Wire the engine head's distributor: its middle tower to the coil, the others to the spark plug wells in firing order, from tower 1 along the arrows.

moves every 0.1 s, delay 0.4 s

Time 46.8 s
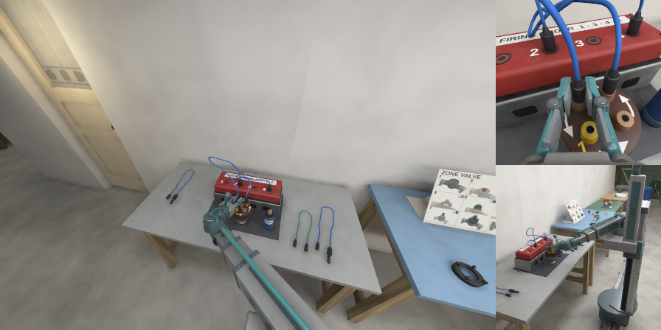C539 R488681399545531584588500452017e477657333

R500500500
R500499500
hold
hold
hold
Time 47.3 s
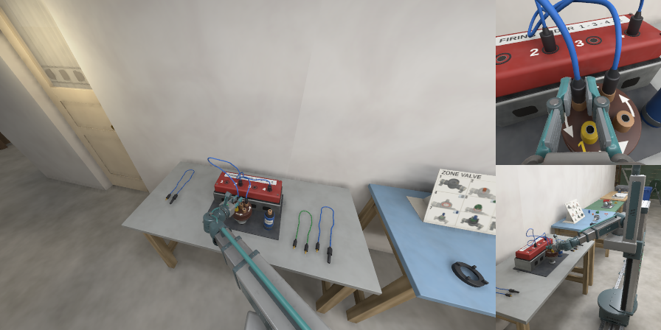C539 R488681398545531583588500452017e477657332

hold
hold
hold
hold
R500499500500500500511
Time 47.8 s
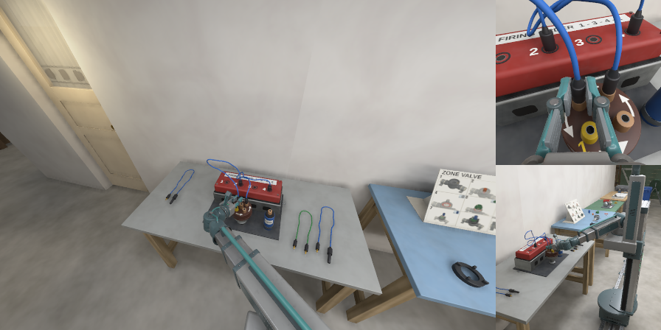C539 R488681398546533583588500452017e478656332

hold
hold
hold
hold
R497498496
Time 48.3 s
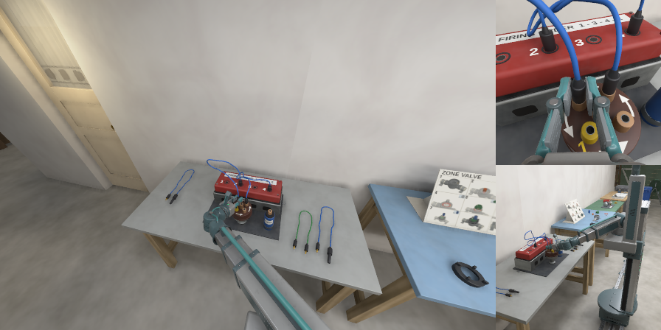C539 R488680398545533583588500452021e478656332

R494495490
R486489480497500502500
R478483470493500504516
R473480468487501507500
R472481472482501510500
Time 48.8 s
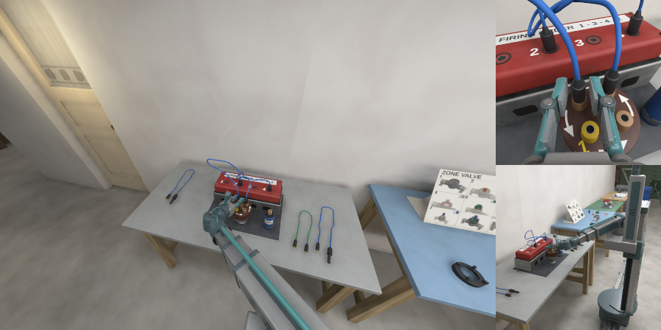C539 R488680397545533583588500452028e477656332

R481485481478500513500
R495490489476499514493
R511497494478498513500
R525503496481498511500
R528507496487498507500
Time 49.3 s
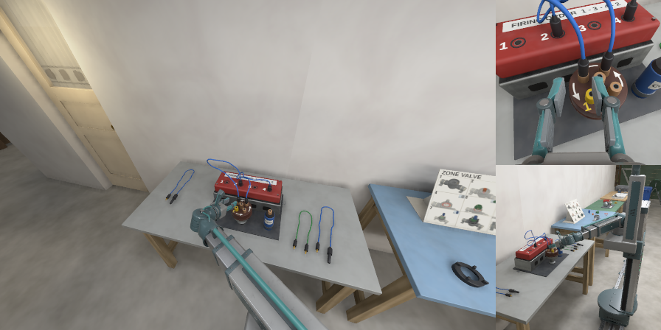C539 R478673386542550576587500451041e472644325

R523507497493499504500
R514505498
R506503499
hold
hold
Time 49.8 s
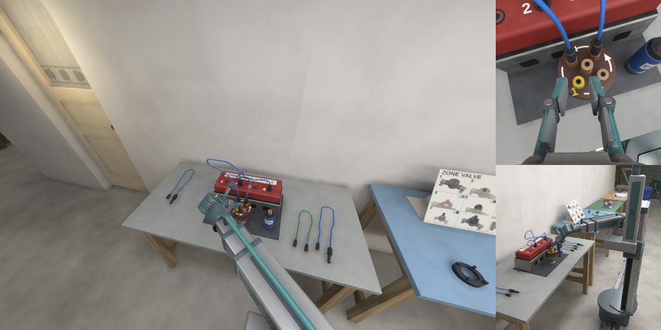C539 R485673383531575558589500453028e481629330

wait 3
B500496500
B500488500
B500478500
B501469500
B501462500
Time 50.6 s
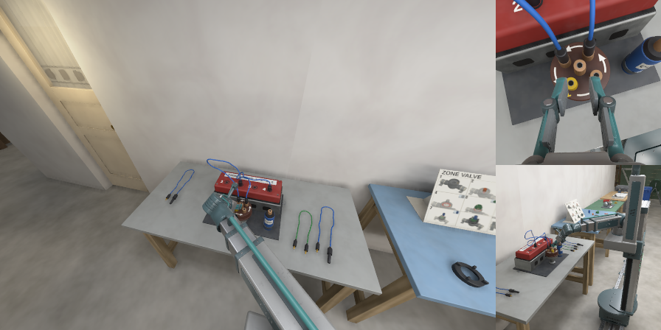C539 R487674382530576557588500453028e485630330

B500455501
B500449501
B500443501
B500438500
B501435500
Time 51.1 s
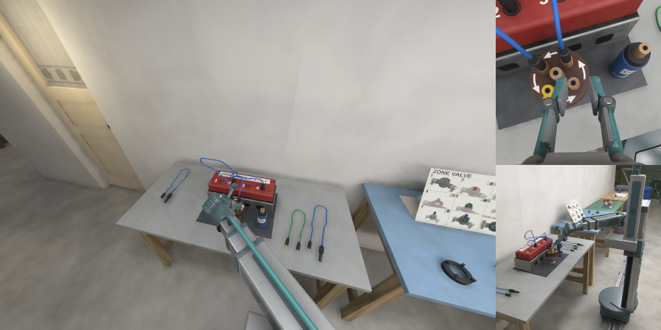C539 R487674382530576557588500453028e485630329

B501432500
B500430501
B500429501
B501430501
B500432500
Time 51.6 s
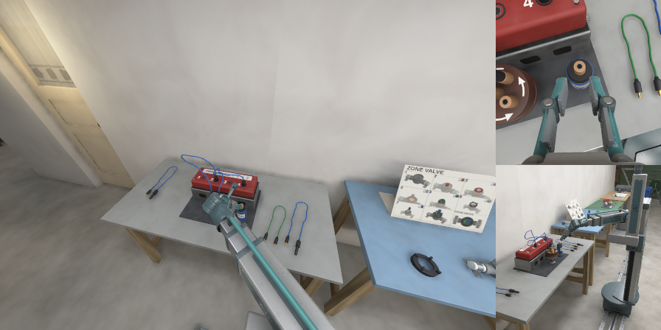C539 R487674383530576558588500453028e485630330

B500434500
B501437501
B500442501
B500447500
B500454500
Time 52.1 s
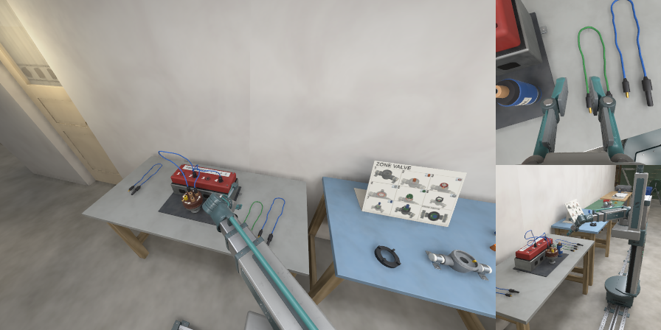C539 R487674382530576557588500453028e485630329

B500461500
B500468500
B500476500
B500484501
hold
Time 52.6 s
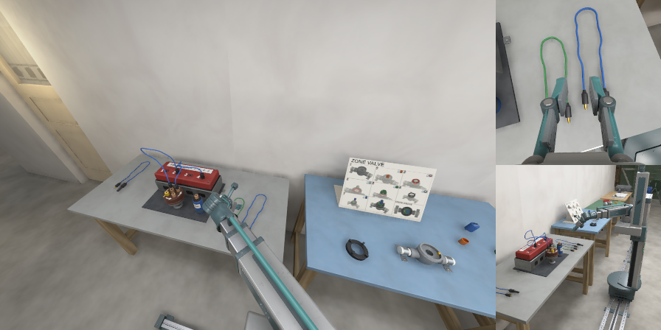C539 R487674382530576558589500453028e485630330

hold
hold
hold
hold
hold
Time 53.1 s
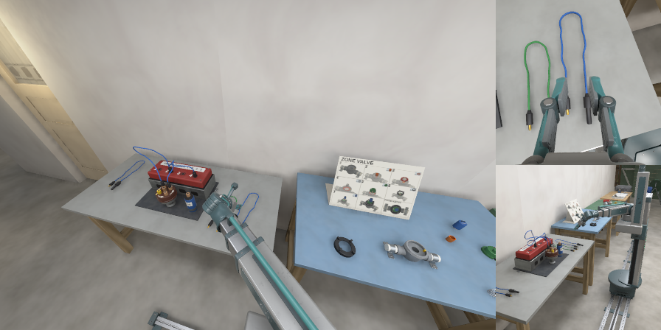C539 R487674383530576558589500453028e484630330

hold
R503508501498500501516
R507517503495500503500
R512529505489500506500
R516536507482500510500
